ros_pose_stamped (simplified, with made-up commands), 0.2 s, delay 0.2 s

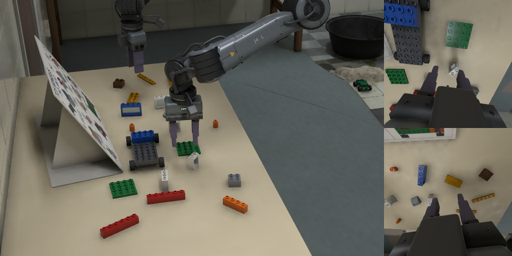R 169 -141 128, 0 0 -100, 0 -100 0, 45. L 204 275 80, 0 0 -100, -93 37 0, 45. Base. Camera 806 1546 925, -38 -78 -50, -89 45 -3
right_pose: {position: {x: 0.1692, y: -0.1405, z: 0.1278}, orientation: {x: -1.000, y: -0.001, z: 0.001, w: 0.001}}
right_gripper: {position: 0.0447}
left_pose: {position: {x: 0.2037, y: 0.2746, z: 0.0803}, orientation: {x: -0.559, y: 0.829, z: 0.000, w: 0.001}}
left_gripper: {position: 0.0454}
base: {forward: 0.0000, left: 0.0000, turn_left: 0.000}

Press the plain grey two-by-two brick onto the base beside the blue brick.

right_pose: {position: {x: 0.1692, y: -0.1405, z: 0.1276}, orientation: {x: -1.000, y: -0.001, z: 0.000, w: 0.000}}
left_pose: {position: {x: 0.1585, y: 0.3640, z: 0.0700}, orientation: {x: -0.538, y: 0.843, z: 0.000, w: 0.001}}
base: {forward: -0.0001, left: -0.0002, turn_left: 0.000}
